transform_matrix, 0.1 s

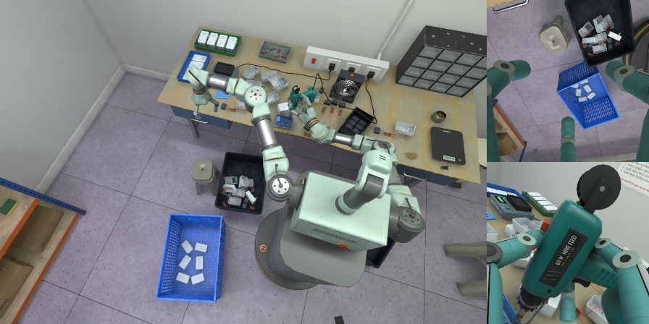R 616 260 203, 70 71 2, 71 -70 -7, 55, tips 0 -37 147, 19 20 152, -37 21 149. L 392 685 235, 0 0 -100, 29 -96 0, 88, tips 0 52 147, 45 -26 147, -45 -26 147. Base. Camera -267 236 1275, 39 15 -91, 31 -95 -2
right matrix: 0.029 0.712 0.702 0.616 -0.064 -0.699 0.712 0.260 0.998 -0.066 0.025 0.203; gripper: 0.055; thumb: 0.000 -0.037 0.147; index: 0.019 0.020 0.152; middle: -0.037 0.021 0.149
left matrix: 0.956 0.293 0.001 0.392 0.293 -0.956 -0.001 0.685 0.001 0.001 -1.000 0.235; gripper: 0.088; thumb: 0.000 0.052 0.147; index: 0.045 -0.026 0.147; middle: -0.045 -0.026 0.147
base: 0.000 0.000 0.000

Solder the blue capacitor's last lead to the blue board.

right matrix: 0.025 0.713 0.701 0.608 -0.063 -0.698 0.713 0.263 0.998 -0.062 0.027 0.222; gripper: 0.040; thumb: 0.000 -0.021 0.143; index: 0.009 0.003 0.147; middle: -0.024 0.013 0.147
left gripper: 0.089
